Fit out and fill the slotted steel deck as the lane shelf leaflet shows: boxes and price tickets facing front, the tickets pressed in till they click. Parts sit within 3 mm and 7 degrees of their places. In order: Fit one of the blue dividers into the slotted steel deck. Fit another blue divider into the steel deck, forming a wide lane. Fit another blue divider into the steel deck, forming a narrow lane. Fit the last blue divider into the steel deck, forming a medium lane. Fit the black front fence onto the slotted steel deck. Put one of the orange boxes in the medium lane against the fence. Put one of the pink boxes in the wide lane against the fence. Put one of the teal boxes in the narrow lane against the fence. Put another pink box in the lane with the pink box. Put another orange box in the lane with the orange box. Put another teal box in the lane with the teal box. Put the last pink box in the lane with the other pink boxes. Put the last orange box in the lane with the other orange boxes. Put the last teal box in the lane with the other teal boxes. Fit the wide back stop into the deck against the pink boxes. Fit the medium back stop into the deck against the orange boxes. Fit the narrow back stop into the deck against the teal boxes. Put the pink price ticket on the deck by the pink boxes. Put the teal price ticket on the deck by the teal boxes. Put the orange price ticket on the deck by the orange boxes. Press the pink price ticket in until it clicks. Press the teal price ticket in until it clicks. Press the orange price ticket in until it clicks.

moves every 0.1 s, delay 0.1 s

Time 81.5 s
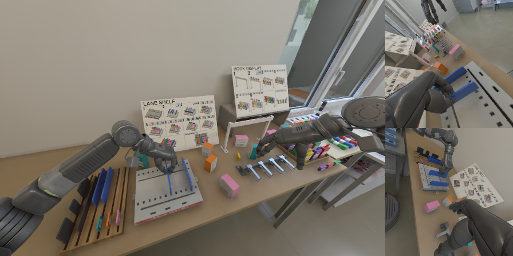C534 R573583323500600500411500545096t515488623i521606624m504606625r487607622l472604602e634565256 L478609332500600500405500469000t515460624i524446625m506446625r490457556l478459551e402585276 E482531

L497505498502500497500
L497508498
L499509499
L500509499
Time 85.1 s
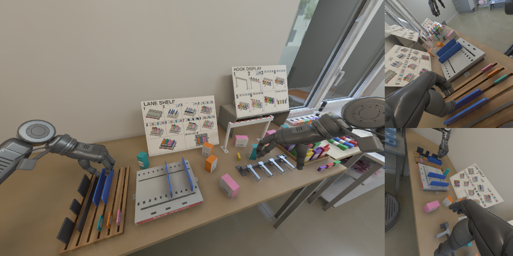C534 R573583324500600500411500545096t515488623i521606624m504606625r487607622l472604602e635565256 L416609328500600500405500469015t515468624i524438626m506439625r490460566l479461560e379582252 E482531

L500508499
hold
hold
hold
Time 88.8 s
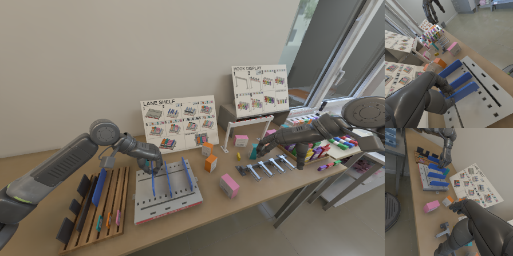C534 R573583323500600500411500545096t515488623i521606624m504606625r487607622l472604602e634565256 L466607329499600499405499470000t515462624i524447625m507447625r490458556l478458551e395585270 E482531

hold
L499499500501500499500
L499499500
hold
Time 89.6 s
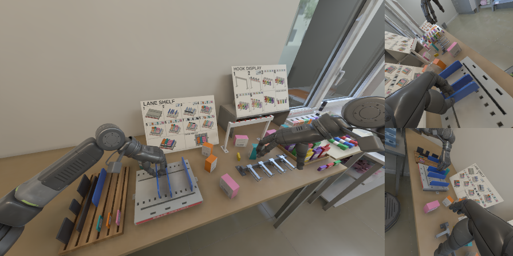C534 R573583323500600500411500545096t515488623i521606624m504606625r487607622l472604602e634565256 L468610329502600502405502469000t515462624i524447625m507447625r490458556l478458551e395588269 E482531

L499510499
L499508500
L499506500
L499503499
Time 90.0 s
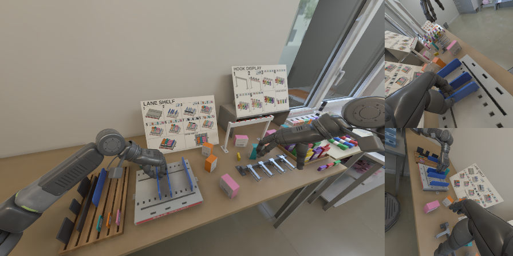C534 R573583323500600500411500545096t515488623i521606624m504606625r487607622l472604602e634565256 L468614329502600502405503468000t515462624i524447625m507447625r490458556l478458551e395590268 E482531

hold
hold
hold
Lt502490496i499505498m499506497
Lt501500500i500501500m500501500
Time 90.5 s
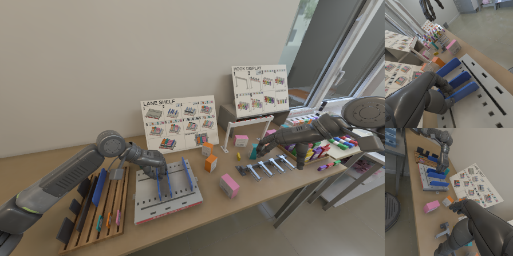C534 R573583323500600500411500545096t515488623i521606624m504606625r487607622l472604602e634565256 L468615329502600502405503468000t515462624i524447625m507447625r490458556l478458551e395590268 E482531

Lt500501500i500499500m500499500
Lt500501500i500498500m500498500
Lt500501500i500497500m500497500
Lt500502500i500497500m500497500
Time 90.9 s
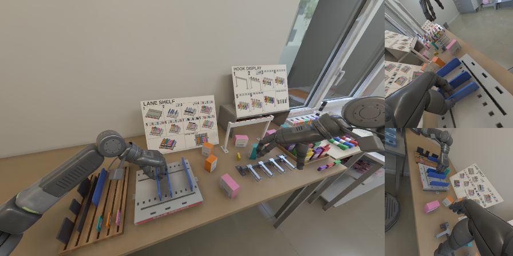C534 R573583323500600500411500545096t515488623i521606624m504606625r487607622l472604602e634565256 L468615329502600502405503468003t515464624i525446625m507445626r490458556l478458551e395590268 E482531

Lt500506500i500493500m500493500r500500503l501502502
Lt500504500i499494500r500501504l500501503
Lr500503504l501502506
Lm499498500r500501505
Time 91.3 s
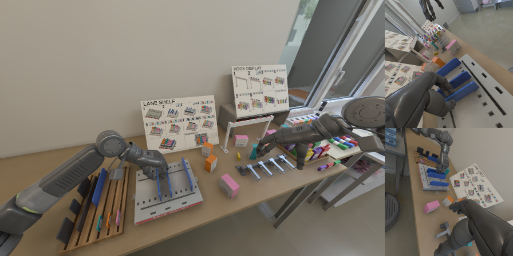C534 R573583323500600500411500545096t515488623i521606624m504606625r487607622l472604602e634565256 L468615329502600502405503468014t515468624i524440625m507439626r490458558l479459553e395590268 E482531

L499495500l500500503
L499488500r500500504l500500502
L496477500t500499500m500501500r500500502l500500502
L491465499r500500502
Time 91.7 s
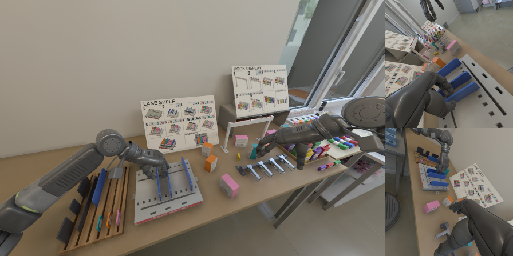C534 R573583323500600500411500545096t515488623i521606624m504606625r487607622l472604602e634565256 L468613329502600502405503468016t515469624i524438625m506437626r490460563l478460558e395589268 E482531

L477463498
L458473497r500500501l500501501
L442487497499501500500
L434495497e475492475
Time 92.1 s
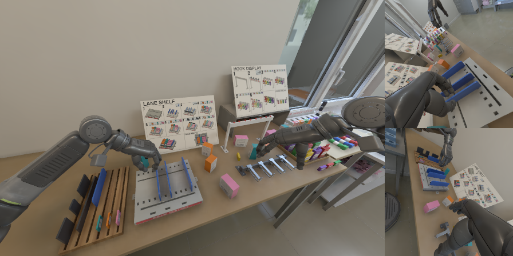C534 R573583323500600500411500545096t515488623i521606624m504606625r487607622l472604602e634565256 L460601329502600503405503468015t515468624i524438625m506438626r490460565l479461559e390583267 E482531

L433499497499501501500
L433500497
L433501496
L434502496499500501500
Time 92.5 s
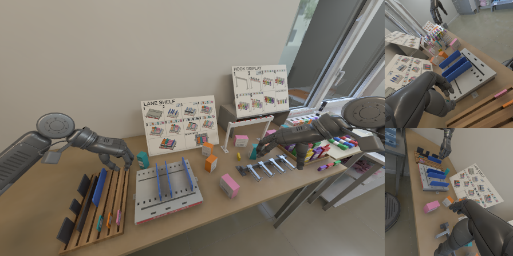C534 R573583323500600500411500545096t515488623i521606624m504606625r487607622l472604602e635565256 L434600328501600502405502469015t515468624i524438625m506438626r490460566l478461560e382581257 E482531

L442511497
L458525498499501501500
L475532498
L489528499
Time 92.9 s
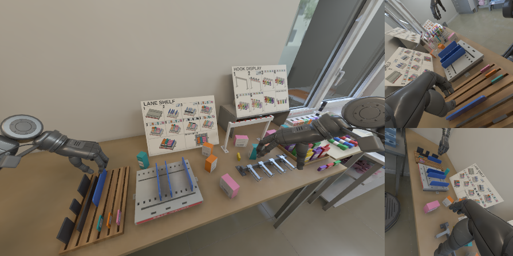C534 R573583324500600500411500545096t515488623i521606624m504606625r487607622l472604602e635565256 L412604327501600501405501469015t515468624i524438625m506438626r490460566l478461560e378581251 E482531

L497517500
hold
hold
L500500499
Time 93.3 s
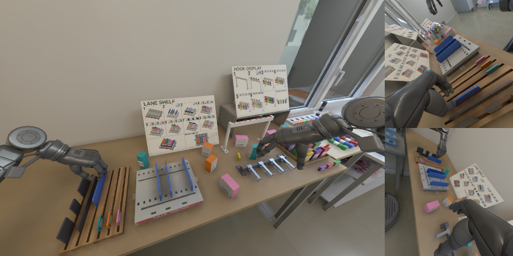C534 R573583324500600500411500545096t515488623i521606624m504606625r487607622l472604602e635565256 L409612326500600500405500470015t515468624i524438625m506438626r490460566l478461560e378584249 E482531

hold
hold
L499504500
L499509500499499500500e499500498
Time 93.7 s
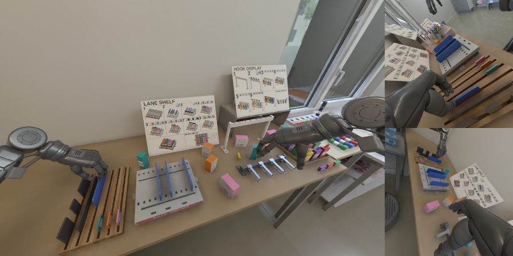C534 R573583324500600500411500545096t515488623i521606624m504606625r487607622l472604602e635565256 L409613326500600501405500470015t515468624i524438625m506438626r490460566l478461560e378584249 E482531

L500515499
L499517499
L500516499
L499512500t500498500i500503500m500503500
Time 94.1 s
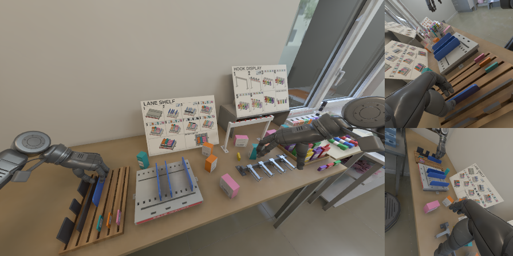C534 R573583323500600500411500545096t515488623i521606624m504606625r487607622l472604602e635565256 L409618326500600500405500469015t515468624i524438625m506438626r490460566l478461560e378585248 E482531

L500506500t500496500i500505500m500505500
Lt500496500i500505500m500506500
Lt500496500i500505500m500506500
Lt500496500i500505500m500506500
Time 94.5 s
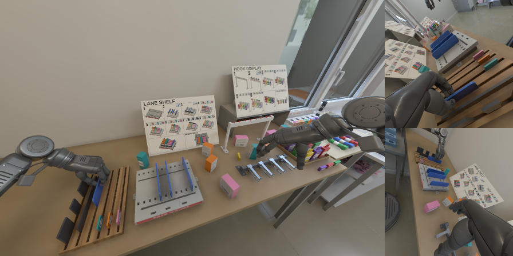C534 R573583323500600500411500545096t515488623i521606624m504606625r487607622l472604602e635565256 L409621326500600500405500469007t515465624i524442626m506443626r490460566l478461560e378587247 E482531

Lt500496500i500506500m500505500
Lt500497499i500502499m500502498
Lt501489496i499504498m499505497r500500498l501499498
Lt502481492i498507496m499508495r500500497
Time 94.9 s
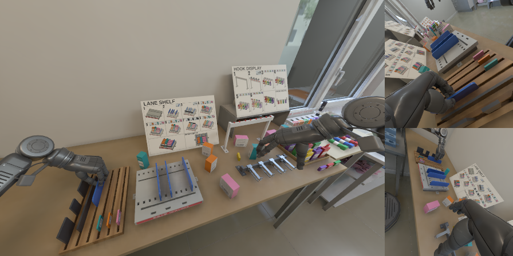C534 R573583324500600500411500545096t515488623i521606624m504606625r487607622l472604602e635565256 L409621326500600500405500469002t515464625i524447626m506447626r490460566l478461560e378587248 E482531

L499500500t502479491i498509496m499510494l501500497
Lt502480492i498510496m499511494r500500497l501500497
Lr500500497
L499499499r500500497l500500498
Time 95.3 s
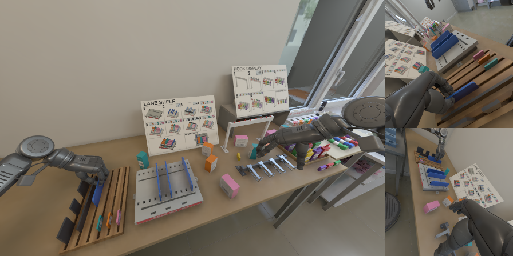C534 R573583323500600500411500545096t515488623i521606624m504606625r487607622l472604602e635565256 L409621326500600500405500469000t515461624i524447625m505447625r490460562l479461556e378587248 E482531

L499496499r500500497l500500498
L499491499
L500483500r500499497l500499498
L503476500
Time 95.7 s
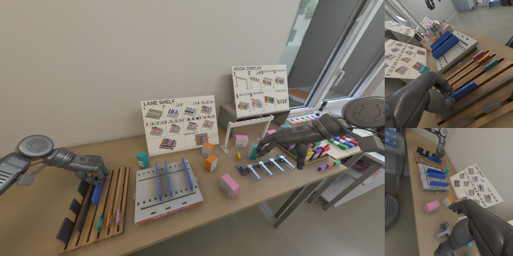C534 R573583323500600500411500545096t515488623i521606624m504606625r487607622l472604602e635565256 L409619326500600500405500469000t515461624i524447625m505447625r491460559l479461554e378586248 E482531

L516468499
L531465498r499499499l500499498
L547472498
L557483498
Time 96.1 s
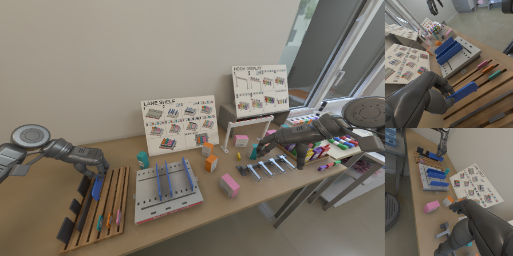C534 R573583323500600500411500545096t515488623i521606624m504606625r487607622l472604602e635565256 L415609326500600500405500469000t515461624i524447625m505447625r490459557l479459552e378583250 E482531

L562493497i497510496r500499499l500499499e511501517
L562498497
L558504497
L550508497
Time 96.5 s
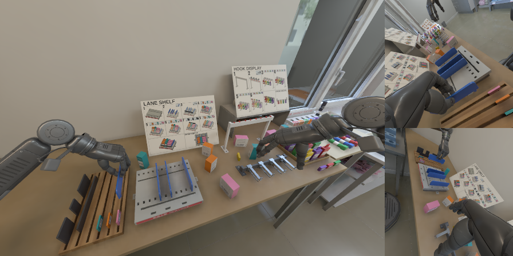C534 R573583323500600500411500545096t515488623i521606624m504606625r487607622l472604602e634565256 L438605325500600499405499469000t515461624i524447625m505447625r490458556l478458551e382583257 E482531

L534511498
L518511498
L506507499
hold
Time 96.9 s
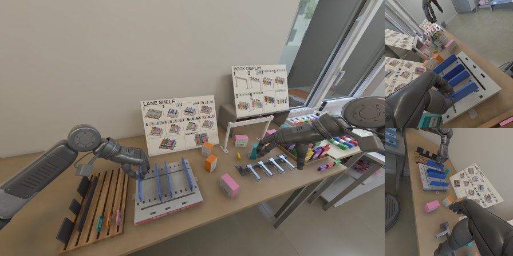C534 R573583323500600500411500545096t515488623i521606624m504606625r487607622l472604602e634565256 L453609324500600499405500469000t515461624i524447625m505447625r490458556l478458551e387586261 E482531

hold
hold
L499503499500501498500
L498506499500502496500
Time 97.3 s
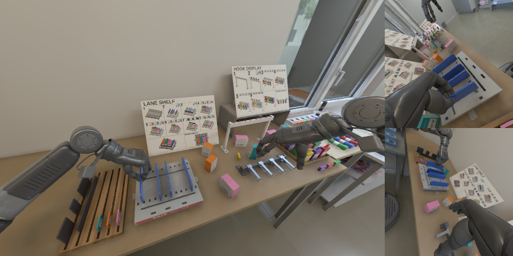C534 R573583323500600500411500545096t515488623i521606624m504606625r487607622l472604602e634565256 L454610324501600500405501469000t515461624i524447625m505447625r490458556l478458551e387587261 E482531

L498509499
L498509500
L499509500
L499508500
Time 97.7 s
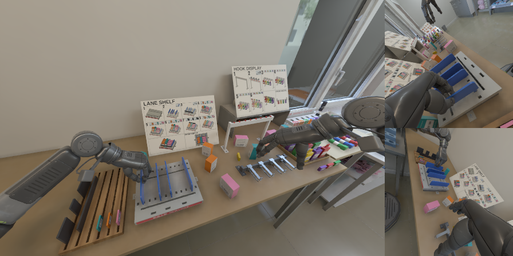C534 R573583323500600500411500545096t515488623i521606624m504606625r487607622l472604602e634565256 L454613324504600500405503471000t515461624i524447625m505447625r490458556l478458551e387589260 E482531

hold
hold
hold
L499500499t501485495i498508497m501508497r500499500
Lt500495498i499503499m500503499r500499500
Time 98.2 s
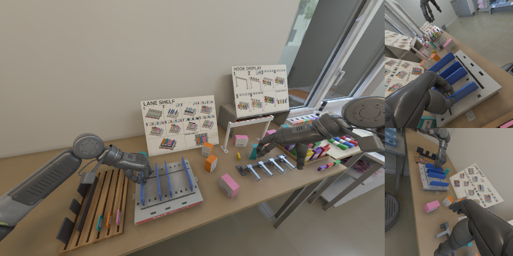C534 R573583323500600500411500545096t515488623i521606624m504606625r487607622l472604602e634565256 L454615324503600500405503470000t515462624i524447625m505447625r490458556l478458551e387590260 E482531

Lt500501500i500499500m500499500r500501500
Lt500501500r500501500
Lt500501500i500498500m499498500
Lt500502500i500497500m499497500
Lt500505500i500493500m499493500r500500501l500501501
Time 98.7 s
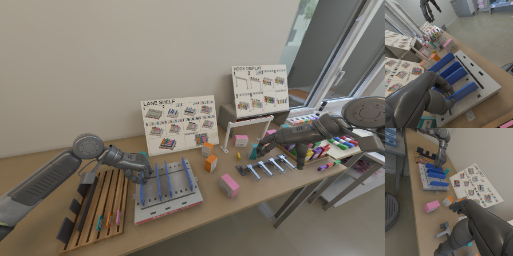C534 R573583323500600500411500545096t515488623i521606624m504606625r487607622l472604602e634565256 L454615324503600500405503470004t515464624i524445625m505445625r490458556l478458551e387590259 E482531

Lt500505500i500493500m501493500r500501502
Lt500503500r500501506l501502505
Lr500501504l501501504
L499498500l501501506
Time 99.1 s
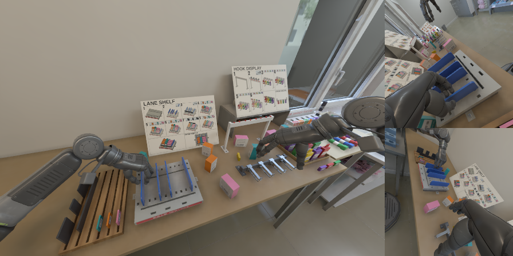C534 R573583323500600500411500545096t515488623i521606624m504606625r487607622l472604602e634565256 L454615324503600499405503470015t515469624i524438625m505438625r490459558l478459552e387590259 E482531

L499492500m501500500r500500502l500501504
L498483499t500499500m501501500r500500505l500501504
L491471494i500501500r500500502l500500502
L479464488r500500502
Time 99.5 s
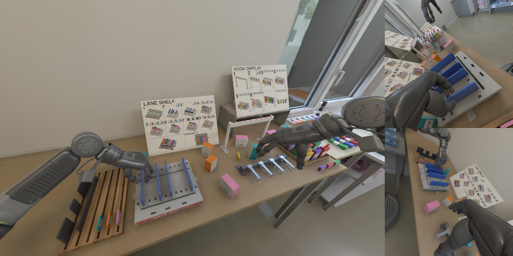C534 R573583323500600500411500545096t515488623i521606624m504606625r487607622l472604602e634565256 L454611324503600500405503470015t515468624i524437625m506438625r490460564l478461559e386588260 E482531

L463469479500500501500r500500502
L450480471e472486465
L443491466500499501500
L441497465
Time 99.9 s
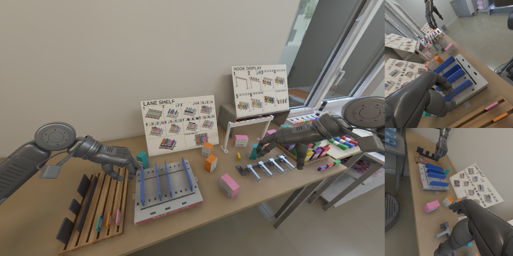C534 R573583323500600500411500545096t515488623i521606624m504606625r487607622l472604602e634565256 L441601317502600500405502470014t515468624i524438625m507439625r490460566l478461559e379583252 E482531

L444507467499500501500
L446516469499500502500
L455530474
L468537482
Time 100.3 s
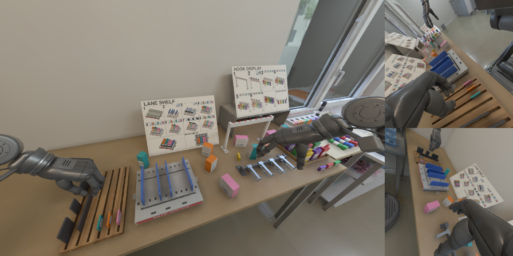C534 R573583324500600500411500545096t515488623i521606624m504606625r487607622l472604602e635565256 L419603304501600500405501469014t515468624i524438625m507439625r490460566l478461560e371581233 E482531

L482535490
L493525497
L498513500
hold
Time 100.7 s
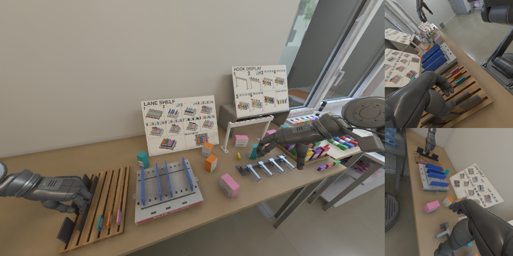C534 R573583324500600500411500545096t515488623i521606624m504606625r487607622l472604602e635565257 L411616299501600500405500469014t515468624i524438625m507439625r490460566l478461560e369583223 E482531

hold
L500499500
hold
hold
hold
L500500501
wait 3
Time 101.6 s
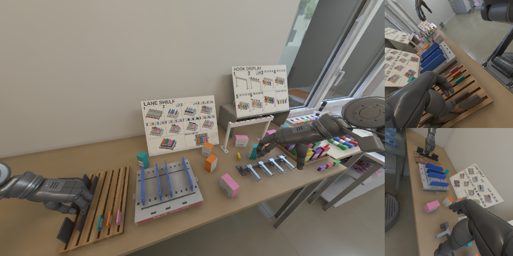C534 R573583324500600500411500545096t515488623i521606624m504606625r487607622l472604602e635565256 L411617299500600500405500469014t515468624i524438625m507439625r490460566l478461560e369584223 E482531

L500509500
L500518501501499500500e500501496
L499522501
L498518500t500498500i500503500m500503500
L499511500t500496500i500505500m500505500
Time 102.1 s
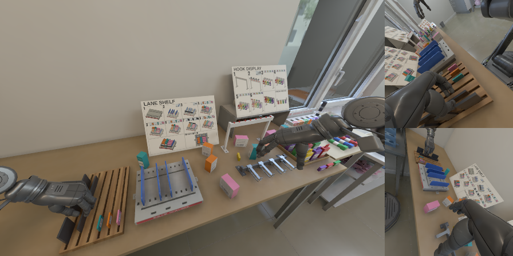C534 R573583324500600500411500545096t515488623i521606624m504606625r487607622l472604602e635565256 L411623300500600500405500469014t515468624i524438625m507439625r490460566l478461560e369584221 E482531

Lm500506500
Lt500496500i500505500m500506500
Lt500496500i500505500m500506500
Li500505500m500505500
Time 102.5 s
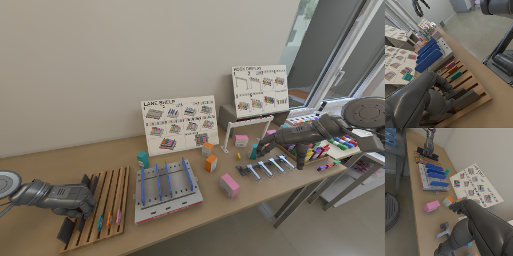C534 R573583324500600500411500545096t515488623i521606624m504606625r487607622l472604602e635565256 L411625300500600500405500469004t515464624i524444626m507445626r490460566l478461560e369585221 E482531

Lt501496499i499502499m499503498
Lt502483494i498506497m499508495r500500497l501500498
Lt503472487i497511494m498512492
Lt504471486i497513494m499514492l501500497
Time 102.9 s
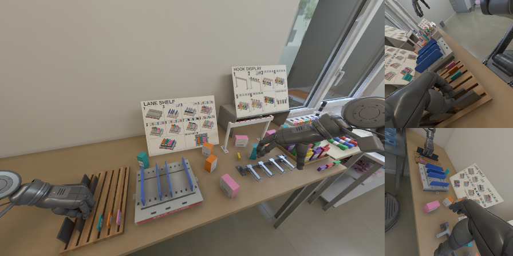C534 R573583324500600500411500545096t515488623i521606624m504606625r487607622l472604602e635565256 L411625300500600500405500469000t515462624i524447625m506447625r490459565l479461559e369585221 E482531

Lt504471486i496514494m499515491r500500497
Ll500500498
L500499500m502515491r500500497l500500498
L500495500m499515492r500500497l500500498
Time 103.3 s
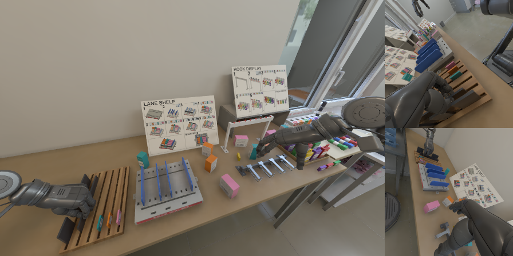C534 R573583324500600500411500545096t515488623i521606624m504606625r487607622l472604602e635565256 L411625300500600500405500469000t514461624i522447625m506447625r490460562l479461556e369585221 E482531

L500490500
L501479501500499500500r500500497l500499498
L506470502500497500500
L522462507500491501500
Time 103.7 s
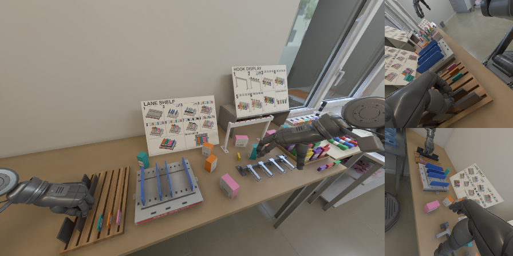C534 R573583324500600500411500545096t515488623i521606624m504606625r487607622l472604602e635565256 L411622300500600500405500468000t514461624i521447625m503447626r491460559l479460554e369584222 E482531

L540460511500484500500t504472486i499515493r499499499l500499498
L555465515500478500500
L562473517500475500500
L566482518500474500500t503472487r500499499l500499499
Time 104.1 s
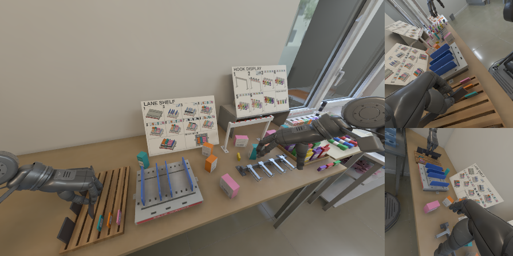C534 R573583324500600500411500545096t515488623i521606624m504606625r487607622l472604602e635565257 L428606304499600500415500447000t514461624i523447625m503448625r490459557l478459551e371582233 E482531

L568486519500473499500
L568490519500472499500
L568492519501471499500t502472487r500498499
L569494518501471500500
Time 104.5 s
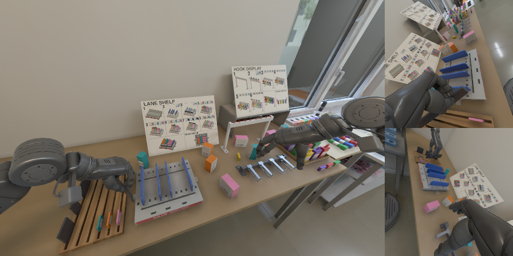C534 R573583324501600500411500545096t515488623i521606624m504606625r487607622l472604602e634565256 L451601311499600499436499423000t514461624i523447625m503448625r490458556l478458551e378583250 E482531

L567495518500472500500
L565497517500473500500
L559498516501475500500e561483549
L545499512501481500500e545477534
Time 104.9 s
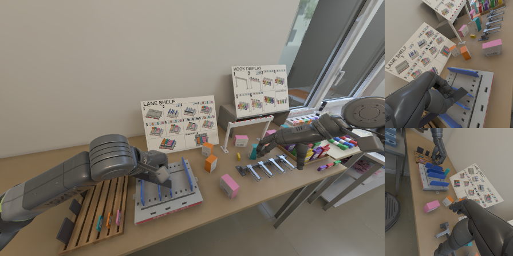C534 R573583324500600500411500545096t515488623i521606624m504606625r487607622l472604602e634565256 L478599318499600499469499405000t514461624i523447625m503448625r490457556l478458551e400582275 E482531

L528499508501488500500e527476520
L512500503500494499500e515485510
L503499500
hold
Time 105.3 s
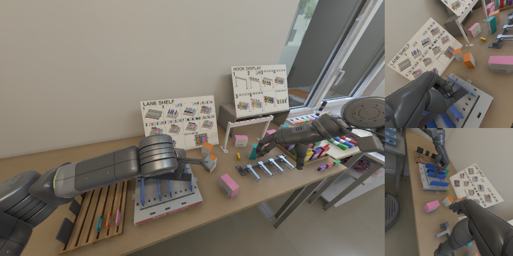C534 R573583323500600500411500545096t515488623i521606624m504606625r487607622l472604602e634565256 L491599322499600500488500401000t514461624i523447625m503448625r490457556l478458551e413574285 E482531

Lt501472487m502515491
hold
hold
hold
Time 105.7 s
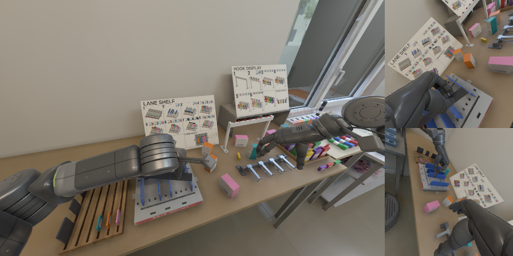C534 R573583323500600500411500545096t515488623i521606624m504606625r487607622l472604602e634565256 L491599322500600500488500401000t514461624i523447625m504448625r490457556l478458551e413573285 E482531

hold
hold
B499498504
B496491515
B491480530
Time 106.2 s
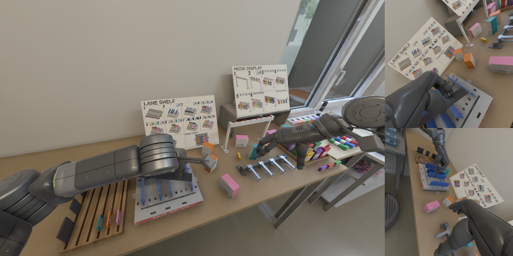C534 R573583323501600500411500545096t515488623i521606624m504606625r487607622l472604602e634565256 L492599322500600500488500401000t514461624i523447625m504448625r490457556l478458551e413573286 E482531

L502499499 B487470546
B484462559
B482456568
B481452573
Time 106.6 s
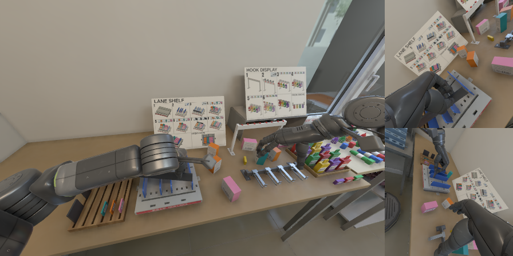C534 R574583323500600500411500545096t515488623i521606624m504606625r487607622l472604602e633565253 L492599322500600500488500401000t514461624i523447625m504448625r490457556l478458551e413573288 E482531

Lt500472486i498514494 B482453573
B482455570
B484460562
Li496511495 B487467551
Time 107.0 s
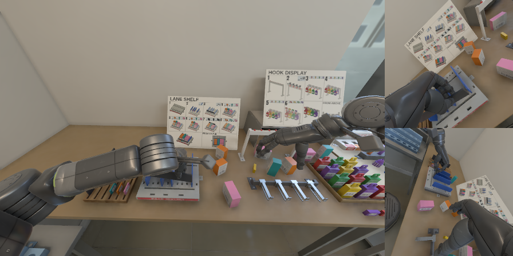C534 R573583323500600500411500545096t515488623i521606624m504606625r487607622l472604602e632565254 L491599322500600500488500401000t513462624i525449625m504447625r490457556l478458551e411573288 E482531

B490476537
B494488520
hold
L496499500500500500500
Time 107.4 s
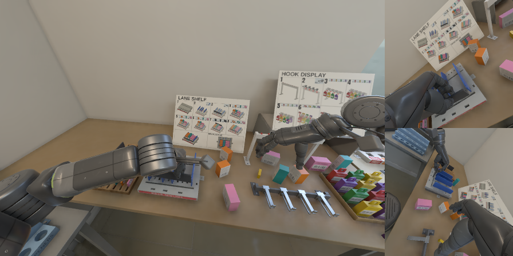C534 R572583323500600500411500545096t515488623i521606624m504606625r487607622l472604602e632565256 L490599321500600500488500401000t512462624i524448625m504447626r490457556l478458551e410573285 E482531

hold
hold
hold
Lt502472486i496512494
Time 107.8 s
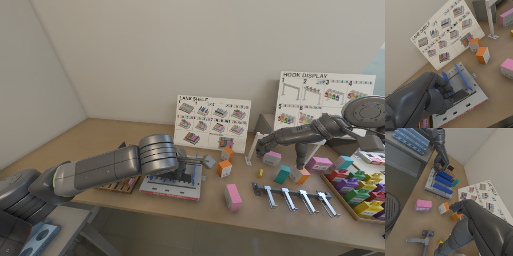C534 R573583323500600500411500545096t515488623i521606624m504606625r487607622l472604602e634565256 L492599322500600500488500401000t512461624i524448625m504447626r490457556l478458551e413573285 E482531

hold
hold
hold
hold
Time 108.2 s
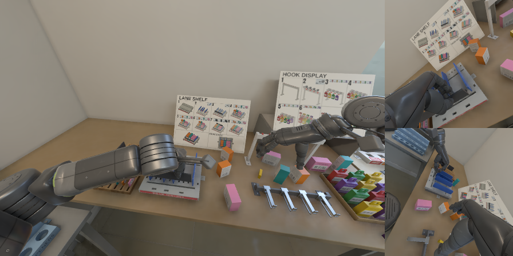C534 R573583323500600500411500545096t515488623i521606624m504606625r487607622l472604602e634565256 L491599322500600500488500401000t512461623i522448625m504447625r490457556l478458551e413573285 E482531

hold
L501505500
L501513500
L503524500500501500500t503472487m501517490
